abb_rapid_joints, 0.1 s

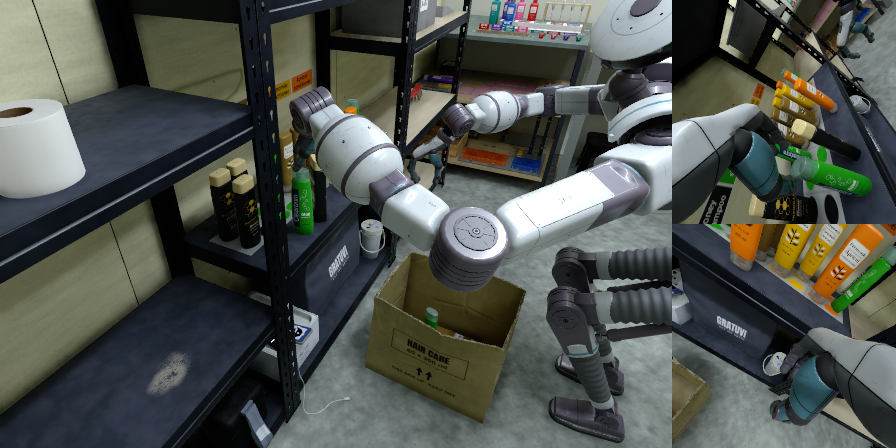R joints 98 58 -69 119 46 -76 61, 716 -224 578, -15 0 -99, 99 -1 -15, 51, tips 21 22 153, 30 93 155, 6 94 155. L joints 114 55 -56 87 96 -58 -52, 932 300 837, 45 -2 -89, -31 93 -18, 47, tips 21 -25 153, 30 -92 154, 6 -92 154. Torso joints 165. Base. Camera 350 1212 1339, 38 -74 -55, -89 -46 0
T_ROB_R: MoveAbsJ [98.1,58.2,-68.8,119.4,46.2,-76.4,61.1], vmax, fine, tool0;
T_ROB_R: g_MoveTo 50.7;
T_ROB_R: Set_thumb [21.4,22.4,153.3];
T_ROB_R: Set_index [29.6,93.2,154.7];
T_ROB_R: Set_middle [5.8,93.9,154.8];
T_ROB_L: MoveAbsJ [114.3,54.5,-56.1,87.1,95.6,-58.4,-52.4], vmax, fine, tool0;
T_ROB_L: g_MoveTo 46.5;
T_ROB_L: Set_thumb [21.4,-24.8,152.7];
T_ROB_L: Set_index [30.2,-91.8,154.4];
T_ROB_L: Set_middle [5.6,-91.6,154.1];
Set_torso [164.9];
Set_base [0.0,0.0,0.0];

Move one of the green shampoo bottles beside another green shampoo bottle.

T_ROB_R: g_MoveTo 51.0;
T_ROB_R: Set_thumb [21.0,22.4,153.3];
T_ROB_L: MoveAbsJ [113.3,54.8,-56.1,87.6,95.0,-57.4,-52.1], vmax, fine, tool0;
T_ROB_L: g_MoveTo 47.4;
T_ROB_L: Set_thumb [21.5,-24.6,152.7];
T_ROB_L: Set_index [30.2,-92.6,154.4];
T_ROB_L: Set_middle [5.7,-92.1,154.0];
